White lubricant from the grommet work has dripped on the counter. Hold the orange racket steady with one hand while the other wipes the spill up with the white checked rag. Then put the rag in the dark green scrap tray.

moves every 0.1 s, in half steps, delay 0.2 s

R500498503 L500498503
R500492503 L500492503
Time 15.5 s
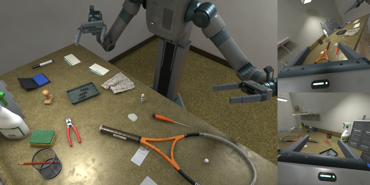C545 R440629467502507400401515499128e446697578 L592638384401507488492542590128e670672467

R500478503e500482497 L500478503e500480497
R499460504e500464500 L499458504e500462497
R499446504e502448501 L499444504e498448499
R499446504e503446502 L499444504e498446499
R499454504e503454502 L500454503e498452499
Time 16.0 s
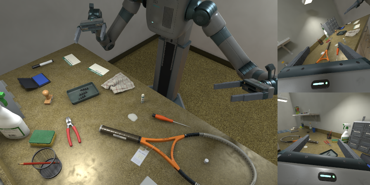C545 R440625467502507400401515499128e445694577 L592633384401507488492542591128e670669467

R500472503e503470502 L499470502e500468500
hold
hold
hold
hold
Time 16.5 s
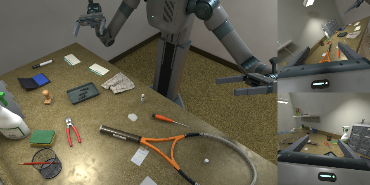C545 R440618467502507400401515499128e446685578 L592626384401507488492542591128e670661467

R498506496503502500460 L491504498503494500460
R498516489506504499460 L482512491507488498460
R498532476511508498460 L467524480514478495460
R500544467516510499478 L458532473518470493460
R504558455521512498500 L450540467523464492468
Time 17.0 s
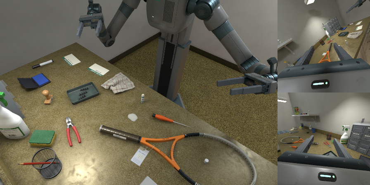C545 R440620466501509400401516501074e446686577 L590628383402508484489540591088e670661468

R508566449524514498500 L446542465523460492500
R515572446525516496500 L445542464523460492500
R522572447528518496500 L446542465523458492500
R531570448528518496500 L446544465524460491500e519466484
R538566453527516498500 L450542467523460492500e510468473
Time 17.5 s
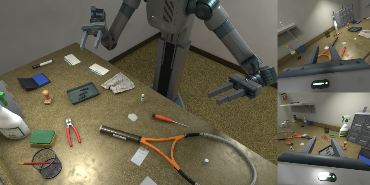C545 R441633455492525404402516513066e451687568 L579637375410518461466525591044e673660471

R535554466522512497500 L458534473519468494500
R528540479517510498500 L469524482514476495500
R524528488511508498500 L477518488511482496500e473518480
R527518488510506500500e466480492 L480514490508484496500e462534481
R528518489510504500500e380440520 L480516490510484497500e448548483
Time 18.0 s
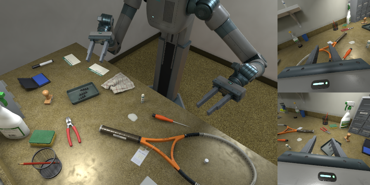C545 R448646446483541411404515526066e460688555 L570645368422529444446515583044e675655467

R527520490511506498500e306388532 L478516489510482497500e429564484
R525530496512506497500e295352526 L477518488511482496500e404582485
R524532501512506497500e325342506 L475518486511482496500e380592487
R523534502514506495500e379366484 L478518486511482496500e367590488
R532536504515508496500e434404461 L475522484512478497500e344588485
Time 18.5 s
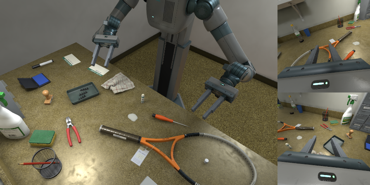C545 R455651443478549416406512532066e430667556 L565650365432536436435510575044e657670463

R548542506521510496500e484446435 L466532479516472495500e303586482
R560548513525514496500e520476420 L455540474520466493500e273574480
R567550520528514496500e532484414 L449544472524462491500e263552482
R567550530528516496500e529474414 L447546470524458491500e275528486
R564546538528516496500e520460417 L450546473526458492500e290508493
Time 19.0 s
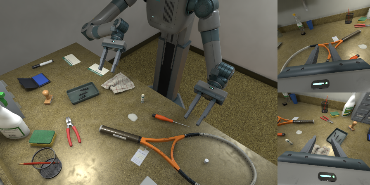C545 R465661445472561426410509542066e425655544 L558657359447547429421504561044e617688460

R559544542528516496500e518456423 L451546476524458491500e305494496
R550538540525514496500e516460435 L454542475524460491500e319480502
R541530536521510498500e514468451 L458538479522464491500e342472504
R528522529516508499500e509474464 L466528485518472493500e378472506
R517512520511506498500e504482478 L479520492511482496500e418478506
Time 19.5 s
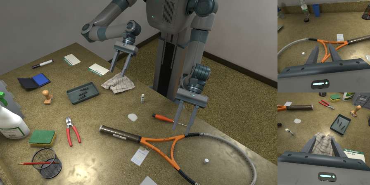C545 R476670451466573441415503552066e428649531 L548666354469561427408500539044e583688459

R510506513 L490508497505490496500e458488503
hold
hold
hold
hold
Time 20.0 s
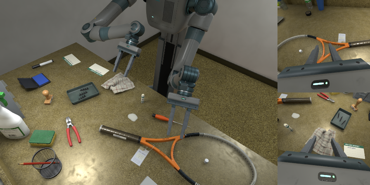C545 R479672455465577447417500555066e430645525 L544670352479567429404500528044e566684460

hold
L500498503
R499496504 L502496504
hold
hold
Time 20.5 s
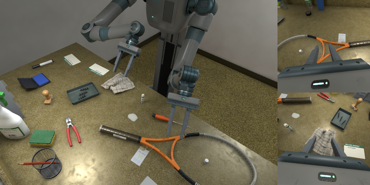C545 R479672454465577447416500555066e430645525 L544670352479567429404500528044e566684460

R500498503
hold
hold
R500512497500506500500e498490496 L498510493e484498505
R496526492500512500500e498482486 L498524483e467494510
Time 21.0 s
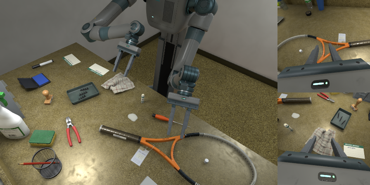C545 R479672455465577447416500555066e430645526 L544670352479567429404500528044e566684460

R492548484500520500500e501474478 L496548469500502500500e450492520
R489560482500526500500e505474474 L496562465e443490522
R490562483500522500500e502472477 L496564469e444488525
R491552488e498472483 L497554480e450488523
R495540494e492474494 L498536489e461490518
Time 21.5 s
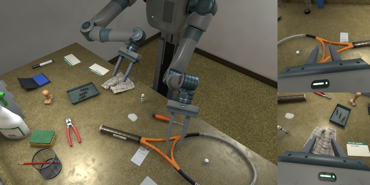C545 R477682451458577452425500566066e431640521 L543680346478567429404500529044e557683464

R496530499e491480498 L500526497e472492514
R497516500e493488500 L500514500e482494507
R499506502
hold
hold
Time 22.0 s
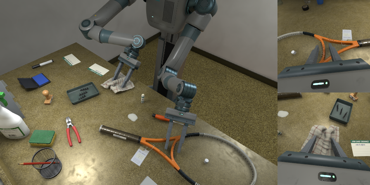C545 R476688450457577453426500567066e430637520 L543686344478567429404500529044e551681467

hold
R500502503500500500490e494494501 L499498502500500500460
R502502504500500500490e495486496 L499498502500500500460
R502502504500500500490 L499498502500500500468
R502502504501500498490
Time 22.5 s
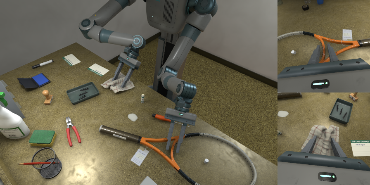C545 R476688450457577453426500567056e430635519 L543686344478567429404500529011e551681467

R502502504501500498490
R500502503501500498490
R500502503500500500490
R502502501500500500490
R502502501500498500490
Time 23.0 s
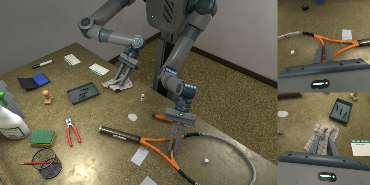C545 R476688450457577453426500568034e429634519 L543686344478567429404500529011e551681467

R503502502501498498490
R502502504501500498490
R502502504501500498492
R500502503500500500493
R502500501
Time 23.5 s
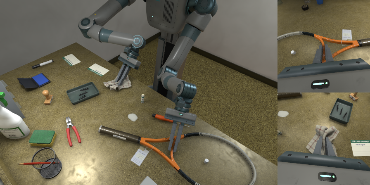C545 R476688450457577453426500567008e429634519 L543686344478567429404500529011e551681467

R501488496500500500495e496474489 L502498501
R504470485500498500500e492444477
R506448465500492500500e493406462
R512436447500484500500e497384458
R515444426500476500500e498398466
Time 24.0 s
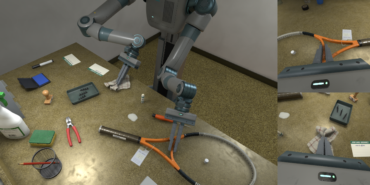C545 R477684448457577452425500566003e429627515 L543686344478567429404500529011e551681467

R517460410500470500500e502430477
R517478400500468500500e508464483
R519488394498466499500e513476482
R519494394498466499500
R519496394498466499500
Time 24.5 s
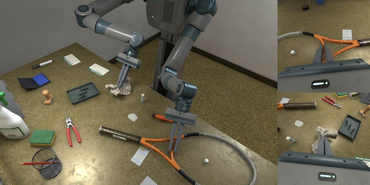C545 R480676431466577446415499553003e430613510 L543686344478567429404500529011e551681467

R519498394498466499500
R521502396497466500500
R518514399497466500500
R518528406497470500500e535514474
R514542425498480499500e535522476
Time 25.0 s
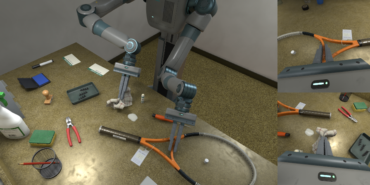C545 R484677405482577439404500528003e436610504 L543686344478567429404500529011e551681467

R511546446
R507542468
R504534481
R502520491
R501508498
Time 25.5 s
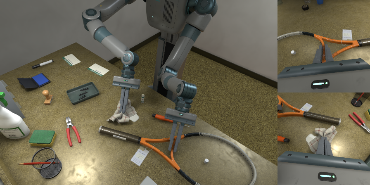C545 R486686393487577437402500520003e442614500 L543686344478567429404500529011e551681467

hold
hold
hold
hold
R501500496
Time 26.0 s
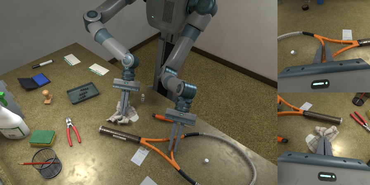C545 R487687393487576437402500520003e443615500 L543686344478567429404500529011e551681467

R507504488
R522506474
R540506463
R564504455
R581506456
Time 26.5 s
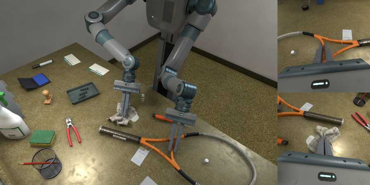C545 R488688390487577437402500520003e445616498 L543686344478567429404500529011e551681467

R589506462
R587504470
R572504487
R552504504
R520504523
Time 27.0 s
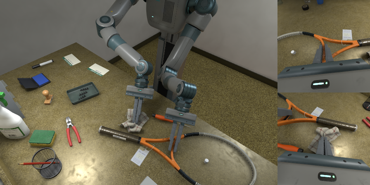C545 R504688381487576437402500520003e461618490 L543686344478567429404500529011e551681467

R491504538
R460504550
R435504556
R418504553
R408504546
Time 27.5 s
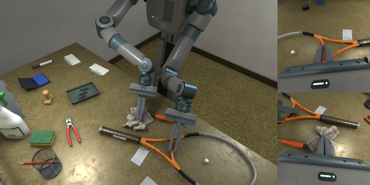C545 R506688386487576436402500520003e460619490 L543686344478567429404500529011e551681467

R415504534
R427504518 L500498503
R451506498
R476504482
R508504466
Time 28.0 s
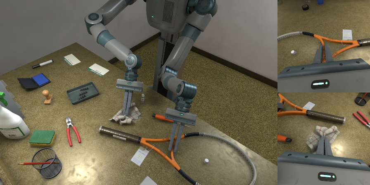C545 R490688393488576436402501520003e445619499 L543686344478567429404500529011e551681467

R536504455
R566504449
R583504452
R590504463 L500498500
R588504476
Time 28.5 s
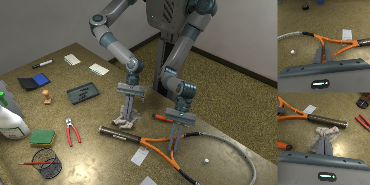C545 R496688384487576437402500520003e455619493 L543686344478567429404500529011e551681467

R571504496
R549504512
R516504529
R488504543
R456504552
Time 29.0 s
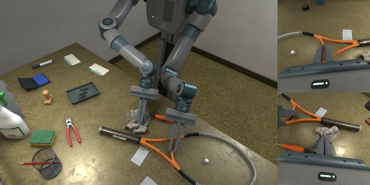C545 R509688381487576436402500520003e465620489 L543686344478567429404500529011e551681467

R431504556
R413504552 L500498503
R408504543
R416504529
R430504513502500501500
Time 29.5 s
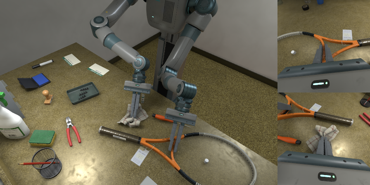C545 R498688391488576436402501520003e452621495 L543686344478567429404500529011e551681467

R455504494
R481504478
R515504464
R542504454
R570504450
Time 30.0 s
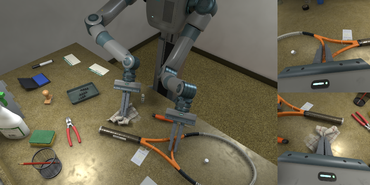C545 R488688391487576437402500520003e444620500 L543686344478567429404500529011e551681467

R585504454
R591504466 L500498503
R586504479
R566504499
R544504515
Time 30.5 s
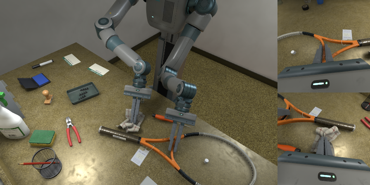C545 R504688381487576437402499520003e462621490 L543686344478567429404500529011e551681467

R510504533
R482504544 L499498502
R449504554
R426504555
R412506551
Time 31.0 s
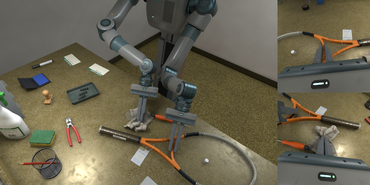C545 R506688386487576436402500520003e459623492 L543686344478567429404500529011e551681467

R409506542 L500498503
R418506526
R433506510
R462506491
R488506476
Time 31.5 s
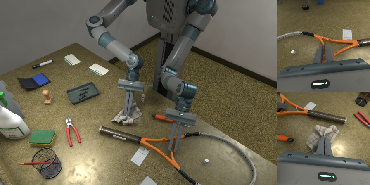C545 R490688393488576436402501519003e444623500 L543686344478567429404500529011e551681467

R520504463
R549504454 L500498500
R576506452
R590506457
R590504467 L502498501
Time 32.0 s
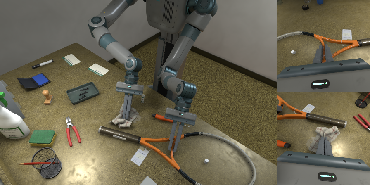C545 R492688386487576437402500520003e449622497 L543686344478567429404500529011e551681467

R582504481
R558504499
R535504516
R502504531
R475504544
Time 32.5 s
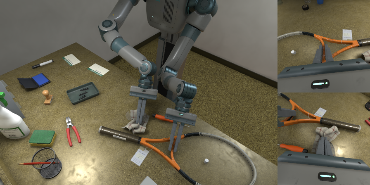C545 R508688381487576436402499520003e464623490 L543686344478567429404500529011e551681467

R444504551
R421504556
R406506555
R400506553 L500498503
R402506551
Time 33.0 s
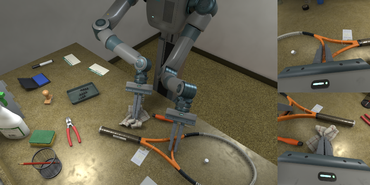C545 R500688389487576436402500520003e455624495 L543686344478567429404500529011e551681467

R403506550
R407506548
R415506544
R431506536
R448506529 L499498502
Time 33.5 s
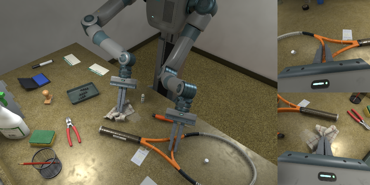C545 R479688400487576436402500520003e435624509 L543686344478567429404500529011e551681467

R468506519
hold
hold
hold
R492488507
